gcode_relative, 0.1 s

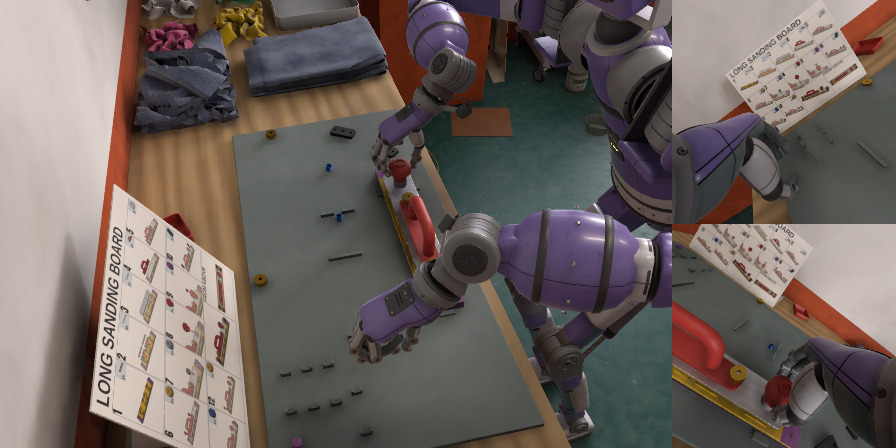R 428 -122 90, 1 0 -100, 100 0 1, 40, tips 12 18 124, 25 72 125, 7 73 125, -11 43 56. L 573 350 160, 0 0 -100, -100 1 0, 38, tips 15 -20 124, 24 -73 125, 6 -73 125, -10 -40 66. Base. Camera 696 855 915, -9 -71 -70, -98 19 -7

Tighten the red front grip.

T1 G91 G1 X0.0 Y0.0 Z0.0 A0.0 B0.1 C0.1 S24.8
T1 M100 (thumb) -4.2 -8.0 1.5
T1 M100 (index) 1.1 3.7 0.9
T1 M100 (middle) 0.3 3.7 1.1
